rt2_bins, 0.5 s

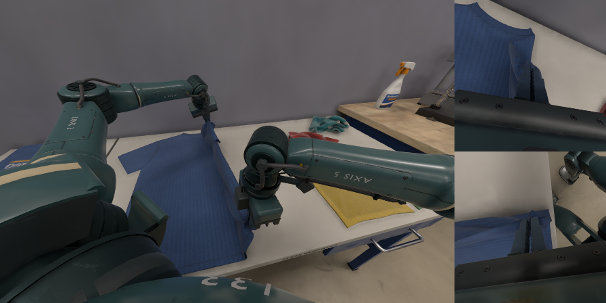R 287 120 933, -1 0 -100, -65 -76 1, 5. L 576 535 969, 47 29 -84, 77 -60 22, 3. Base. Head 37 37. Camera 99 53 1284, 63 48 -60, 60 -80 0

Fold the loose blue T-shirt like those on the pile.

0 135 120 126 118 118 128 240 124 132 131 128 128 126 255 128 128 128 128 128
